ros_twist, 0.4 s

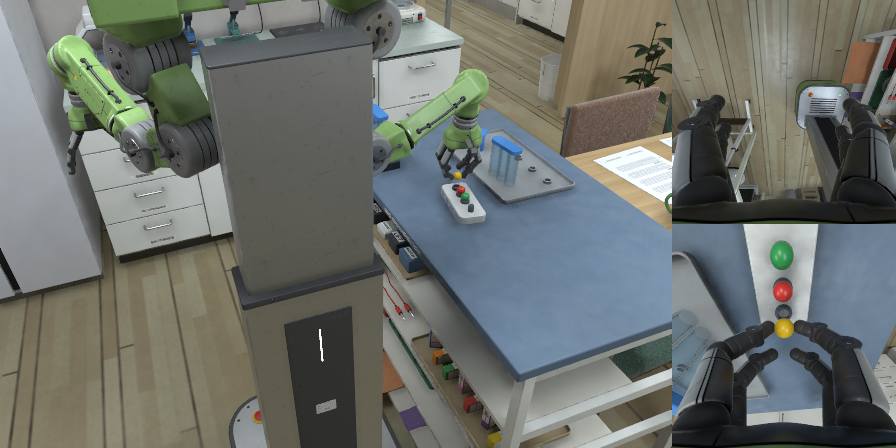R 188 -493 71, 17 -3 -98, 16 99 0, 19, tips 18 -17 146, 18 18 147, -18 14 146, -18 -15 146. L 390 358 187, 0 0 -100, 0 -100 0, 126, tips 18 74 147, 18 -74 147, -18 -74 147, -18 74 147. Base. Camera -940 191 841, 77 -24 -59, -32 -95 -4

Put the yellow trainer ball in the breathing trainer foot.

right_twist: {linear: {x: 0.000, y: -0.001, z: -0.052}, angular: {x: 0.00, y: 0.00, z: 0.00}}
right_gripper: {position: 0.018}
right_thumb: {thumb_x: 0.000, thumb_y: -0.006, thumb_z: 0.002}
right_index: {index_x: 0.000, index_y: 0.008, index_z: 0.002}
right_middle: {middle_x: 0.000, middle_y: 0.000, middle_z: 0.000}
right_ring: {ring_x: 0.000, ring_y: 0.000, ring_z: 0.000}
left_twist: {linear: {x: 0.000, y: 0.000, z: 0.000}, angular: {x: 0.00, y: 0.00, z: 0.00}}
left_gripper: {position: 0.126}
left_thumb: {thumb_x: 0.000, thumb_y: 0.000, thumb_z: 0.000}
left_index: {index_x: 0.000, index_y: 0.000, index_z: 0.000}
left_middle: {middle_x: 0.000, middle_y: 0.000, middle_z: 0.000}
left_ring: {ring_x: 0.000, ring_y: 0.000, ring_z: 0.000}
cmd_vel: {linear: {x: 0.000, y: 0.000}, angular: {z: 0.000}}
